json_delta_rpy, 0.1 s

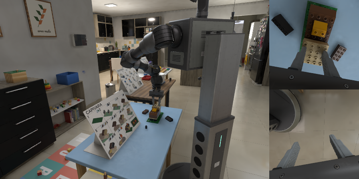R 239 -380 142, 0 0 -100, 78 -63 0, 74. L 327 121 109, 0 0 -100, 76 65 0, 38. Base. Camera -670 797 619, 86 -41 -30, -44 -90 -3

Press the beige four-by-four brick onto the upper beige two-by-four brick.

{"left": {"position": {"x": 0.0, "y": -0.1, "z": -1.2}}}
